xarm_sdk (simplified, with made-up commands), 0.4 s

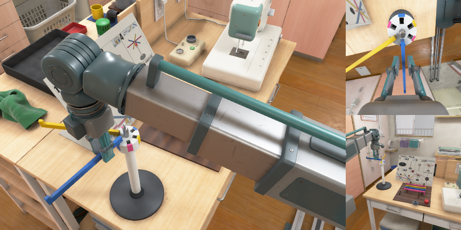R 669 88 292, -3 0 -100, -98 18 3, 20. Camera 360 331 808, 33 -58 -74, -87 -50 0
arm.set_servo_cartesian([669.0, 87.5, 292.1, 178.3, -0.5, -100.1])
arm.set_gripper_position(176)

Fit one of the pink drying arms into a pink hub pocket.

arm.set_servo_cartesian([668.4, 84.4, 309.9, 178.4, -0.4, -100.1])
